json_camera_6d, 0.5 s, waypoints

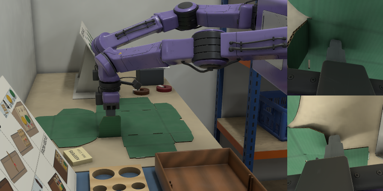R -144 14 1506, 0 96 29, -15 -29 94, 0. L -105 99 1265, 0 96 30, -15 -29 94, 0. Base. Camera 484, 0 -96 -30
{"right": {"position": [-0.144, 0.014, 1.506], "rotation": [-0.989, 0.043, -0.145, -0.151, -0.291, 0.945], "gripper": 0.000}, "left": {"position": [-0.105, 0.099, 1.265], "rotation": [-0.988, 0.042, -0.149, -0.154, -0.293, 0.943], "gripper": 0.000}, "base": [0.000, 0.000, 0.000]}

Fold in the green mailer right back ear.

{"right": {"position": [-0.142, 0.007, 1.484], "rotation": [-0.988, 0.041, -0.146, -0.152, -0.293, 0.944], "gripper": 0.000}, "left": {"position": [-0.105, 0.105, 1.266], "rotation": [-0.988, 0.045, -0.149, -0.156, -0.294, 0.943], "gripper": 0.000}, "base": [0.000, 0.000, -0.001]}
